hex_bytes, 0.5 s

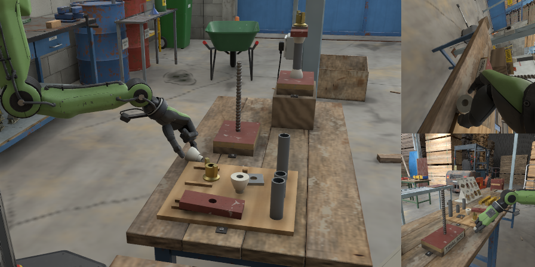R -43 510 1121, 45 80 -39, 49 14 86, 36, tips 15 12 124, 15 82 125, 6 44 74, -10 40 66. Base. Camera 530, -1 38 93, 100 1 0

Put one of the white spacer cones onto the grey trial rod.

7FC80383C8097EE821AFD7FF8458007F67BB803800800800800800800800800800
